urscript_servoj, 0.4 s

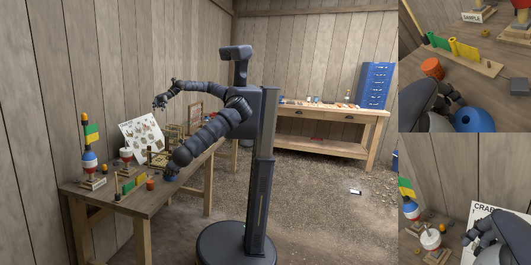R joints 99 65 -90 119 -103 47 -100, 539 -154 1134, 6 64 -77, 100 -9 0, 22, tips 15 21 125, 15 73 126, 6 44 74, -10 40 66, -22 39 60. L joints 53 28 -103 117 9 -98 146, 421 70 789, 23 -25 -94, -74 -68 0, 49, tips 15 -3 125, 15 -91 126, 6 -44 74, -10 -40 66, -22 -39 60. Torso joints 716. Base. Camera 168 1302 1428, 7 -95 -29, -100 -8 2
servoj([1.7344, 1.1416, -1.5730, 2.0724, -1.7946, 0.8132, -1.7436]) # right
rq_move(195) # right
set_thumb([0.015, 0.021, 0.125]) # right
set_index([0.015, 0.073, 0.126]) # right
set_middle([0.006, 0.044, 0.074]) # right
set_ring([-0.010, 0.040, 0.066]) # right
set_little([-0.022, 0.039, 0.060]) # right
servoj([0.9233, 0.4893, -1.7932, 2.0342, 0.1554, -1.7133, 2.5480]) # left
rq_move(124) # left
set_thumb([0.015, -0.003, 0.125]) # left
set_index([0.015, -0.091, 0.126]) # left
set_middle([0.006, -0.044, 0.074]) # left
set_ring([-0.010, -0.040, 0.066]) # left
set_little([-0.022, -0.039, 0.060]) # left
set_torso([0.716])
set_base([0.000, 0.000, 0.0000])

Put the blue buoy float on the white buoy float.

rq_move(197) # right
set_little([-0.021, 0.039, 0.060]) # right
servoj([0.9229, 0.4836, -1.7860, 2.0285, 0.1705, -1.7237, 2.5434]) # left
rq_move(135) # left
set_thumb([0.015, -0.006, 0.125]) # left
set_index([0.015, -0.088, 0.126]) # left
set_middle([0.006, -0.043, 0.074]) # left
set_little([-0.021, -0.039, 0.060]) # left
set_base([0.000, 0.000, -0.0002])
